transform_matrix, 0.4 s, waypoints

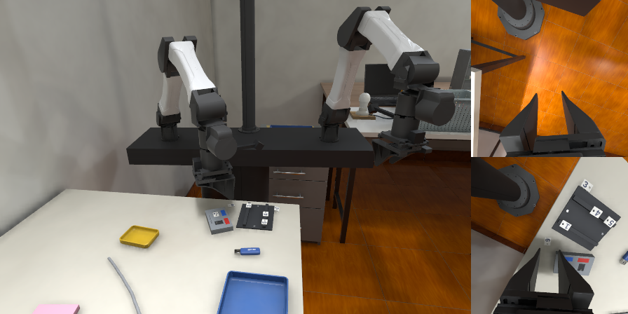R 399 -29 828, 0 0 -100, 93 36 0, 34. L 329 396 898, 0 -1 -100, -36 93 -1, 45. Camera 1102 73 1250, -91 -10 -41, -10 99 -3
right matrix: -0.360 0.933 0.001 0.399 0.933 0.360 -0.003 -0.029 -0.003 0.000 -1.000 0.828; gripper: 0.034
left matrix: -0.935 -0.355 0.003 0.329 -0.355 0.935 -0.006 0.396 0.000 -0.007 -1.000 0.898; gripper: 0.045

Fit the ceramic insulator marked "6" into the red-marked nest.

right matrix: -0.358 0.934 -0.004 0.394 0.934 0.358 0.000 -0.026 0.001 -0.004 -1.000 0.825
